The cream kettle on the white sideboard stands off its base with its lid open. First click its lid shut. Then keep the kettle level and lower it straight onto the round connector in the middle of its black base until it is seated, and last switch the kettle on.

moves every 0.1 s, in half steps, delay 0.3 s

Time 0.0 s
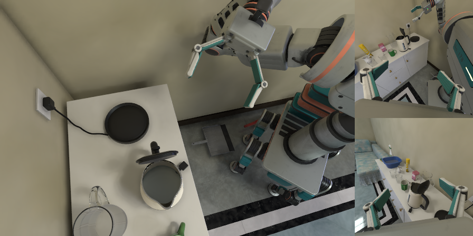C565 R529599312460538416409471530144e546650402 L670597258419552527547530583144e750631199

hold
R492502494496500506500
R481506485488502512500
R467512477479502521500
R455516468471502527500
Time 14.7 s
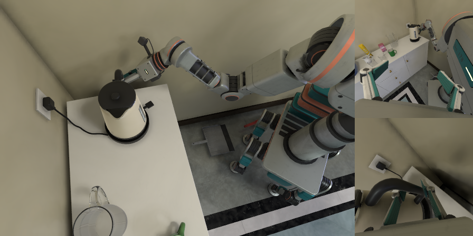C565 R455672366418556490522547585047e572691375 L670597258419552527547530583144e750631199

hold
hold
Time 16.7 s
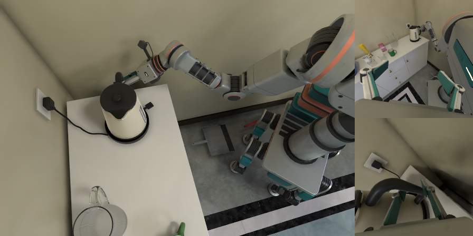C565 R454678367418556489521548585047e575692376 L670597258419552527547530583144e750631199

R502502500496500498500
hold
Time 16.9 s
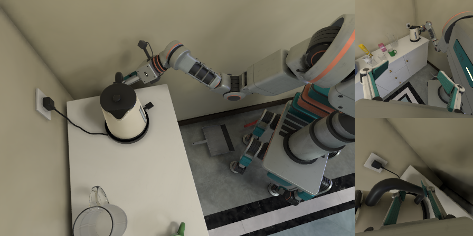C565 R454678367417555490521547586046e575692377 L670597258419552527547530583144e750631199

hold
R506500500
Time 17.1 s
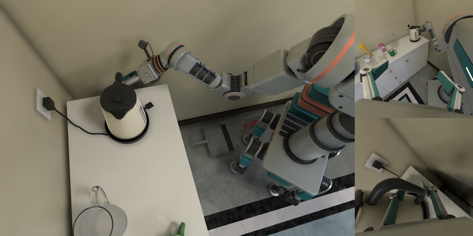C565 R454677367417555490521547586065e575692377 L670597258419552527547530583144e750631199

R524486503
R548470506500500500497e512510492
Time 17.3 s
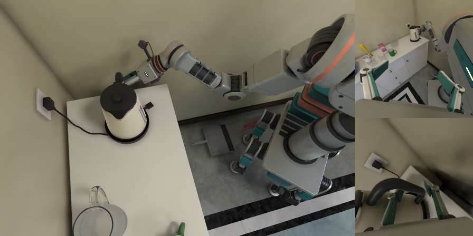C565 R454677367418556489521548585064e575692376 L670597258419552527547530583144e750631199

R568456507502500500500e516512489
R582456499504500498460e521514485
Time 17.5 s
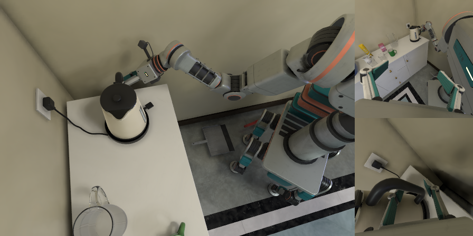C565 R454677367418556489521548585064e575692376 L670597258419552527547530583144e750631199

R593478478514498495460e531518483
R600510454526498491460e545526480
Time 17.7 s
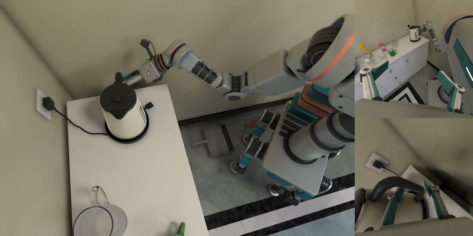C565 R459674367418556489521548585063e577694375 L670597258419552527547530583144e750631199

R595548434535496487478e559530480
R579574429535496487500e565528486
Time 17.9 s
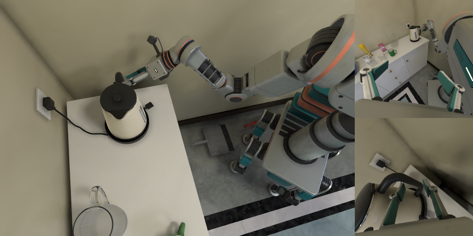C565 R466670367418556490521547586035e579695374 L670597258419552527547530583144e750631199

R552584442526496489500
R530580461518498491500
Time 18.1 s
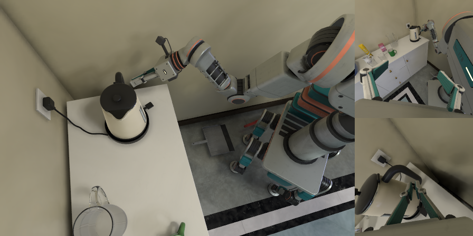C565 R475672363419558494521539590001e584698373 L670597258419552527547530583144e750631199

R513554478510498494500
R504528490
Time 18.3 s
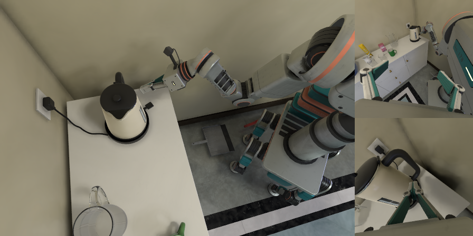C565 R480676358421561498522531593000e587699372 L670597258419552527547530583144e750631199

R502508496
hold
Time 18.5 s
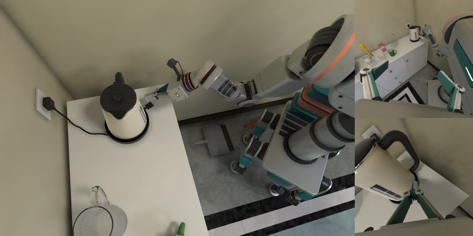C565 R483683355422563502522524595000e592701373 L670597258419552527547530583144e750631199

hold
hold
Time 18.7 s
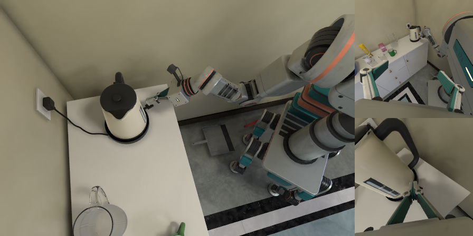C565 R484687353423564503521522595000e593701374 L670597258419552527547530583144e750631199

hold
hold
R498502500
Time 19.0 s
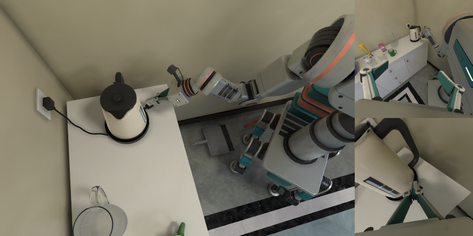C565 R484687353423564502521522595000e594701374 L670597258419552527547530583144e750631199

R498502502
hold
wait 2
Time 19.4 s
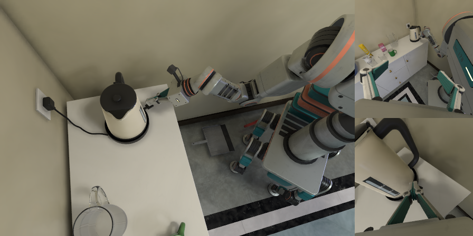C565 R484687353423564502521522595000e594701374 L670597258419552527547530583144e750631199

R500510500
R500522500
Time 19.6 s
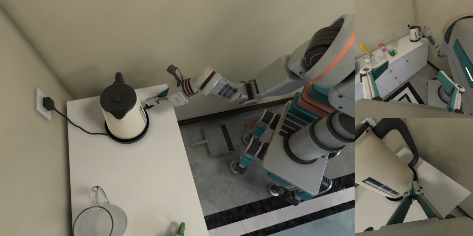C565 R484687354423564502521522595000e594701374 L670597258419552527547530583144e750631199

R500528502
R500526504
R502522504
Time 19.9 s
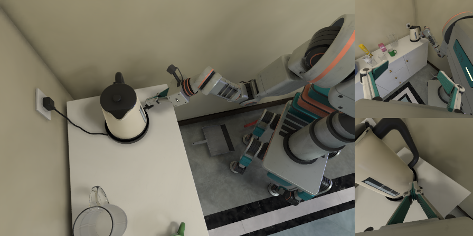C565 R484687354423564502521522595000e594701374 L670597258419552527547530583144e750631199

R502522504
R502516504
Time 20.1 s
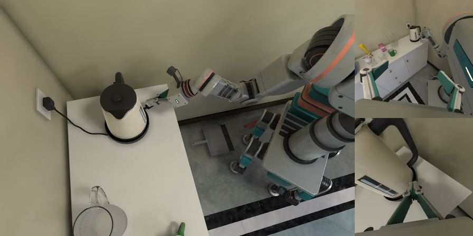C565 R484690354423564503521522595000e595701376 L670597258419552527547530583144e750631199

hold
hold
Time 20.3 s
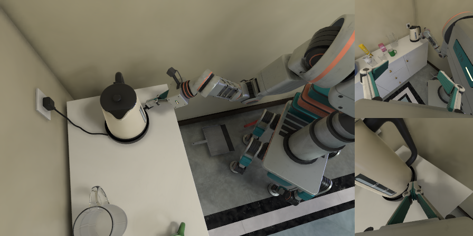C565 R484692354423564502521522595000e597702378 L670597258419552527547530583144e750631199

hold
R506480500500500500510
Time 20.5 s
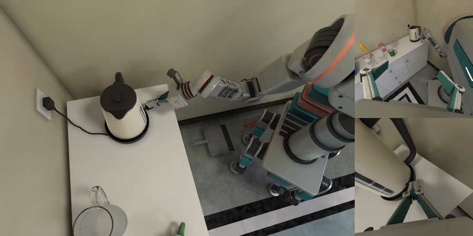C565 R484694354423564502521522595000e598702378 L670597258419552527547530583144e750631199

R514458501500500500540e487500473
R524440499500500500540
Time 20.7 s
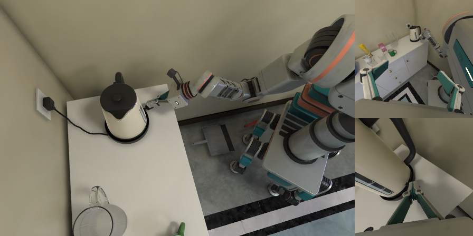C565 R484694354423564502521522595000e598702378 L670597258419552527547530583144e750631199

R536438497500500500540
R544442498500500500540
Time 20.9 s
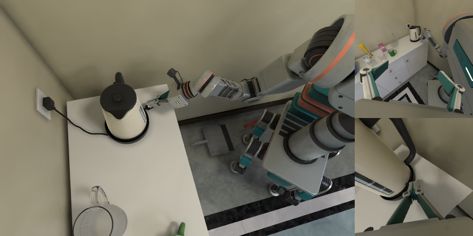C565 R485691355423564502521522595014e597702377 L670597258419552527547530583144e750631199

R548444498500500500540
R548450498500500498540
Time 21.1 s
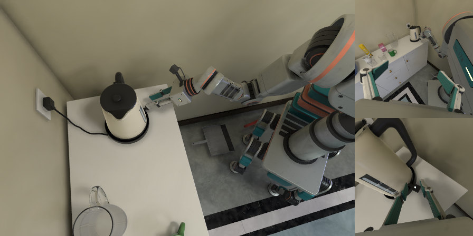C565 R487687354423564502521522595050e596702375 L670597258419552527547530583144e750631199

R544458500500500498540
R528474499500502498537
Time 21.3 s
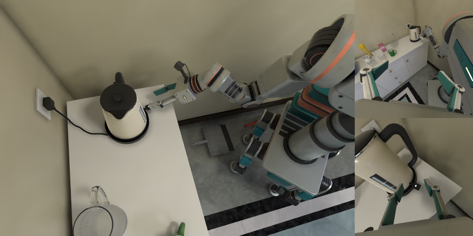C565 R491682354423563502521522595079e596702372 L670597258419552527547530583144e750631199

R514488501
hold
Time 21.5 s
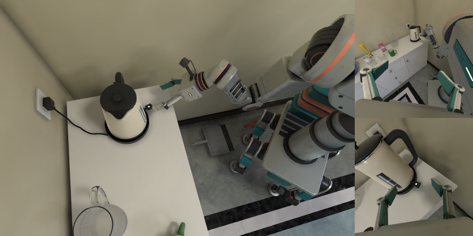C565 R495678354423564502521522595111e596702369 L670597258419552527547530583144e750631199

R500500500500500500500
hold
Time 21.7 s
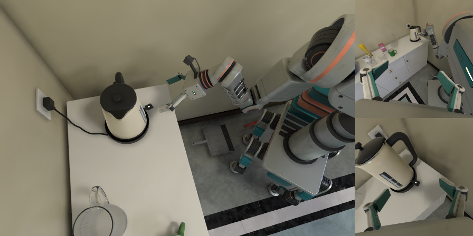C565 R497675354423564502521522595144e595702366 L670597258419552527547530583144e750631199

hold
hold
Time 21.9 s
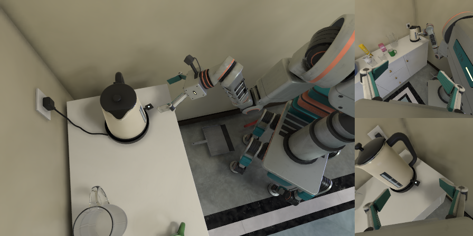C565 R498675354423564502522522595144e595702365 L670597258419552527547530583144e750631199

hold
hold
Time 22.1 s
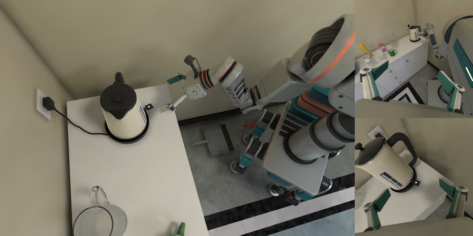C565 R498675354423564502521522595144e595702365 L670597258419552527547530583144e750631199

hold
hold
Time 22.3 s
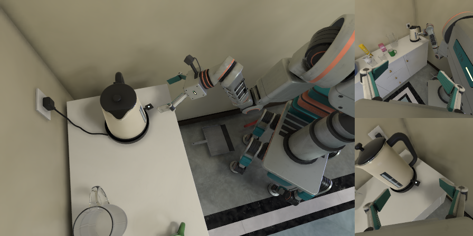C565 R497675354423564502521522595144e595702365 L670597258419552527547530583144e750631199

hold
hold
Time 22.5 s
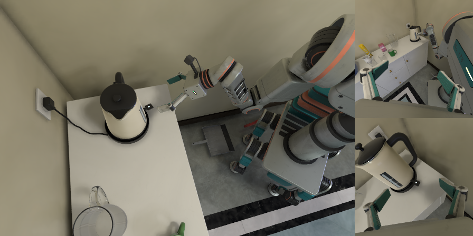C565 R498675354423564502521522595144e595702365 L670597258419552527547530583144e750631199

done
